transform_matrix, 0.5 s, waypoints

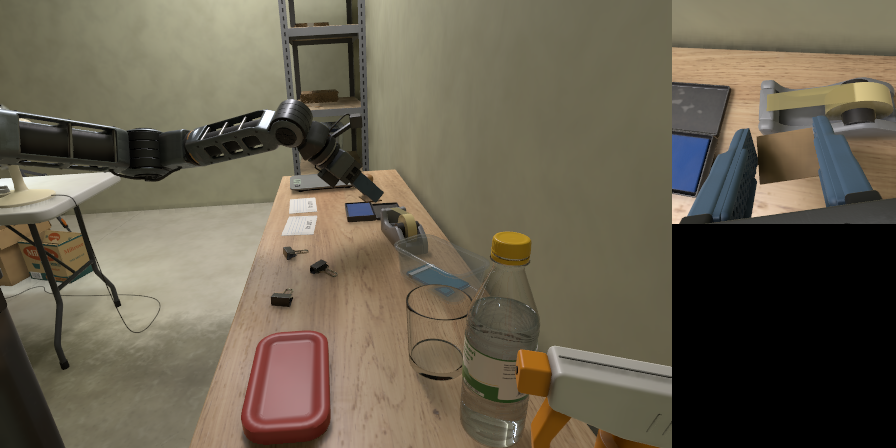R 531 -734 111, 20 -69 -70, -96 -28 0, 43. Camera -290 -642 361, 93 -2 -36, -4 -100 -5
matrix: 0.195 -0.960 0.199 0.531 -0.673 -0.279 -0.685 -0.734 0.714 -0.001 -0.700 0.111; gripper: 0.043

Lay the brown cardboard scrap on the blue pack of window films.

matrix: 0.328 -0.907 0.266 0.378 -0.701 -0.422 -0.575 -0.794 0.633 0.002 -0.774 0.129; gripper: 0.041
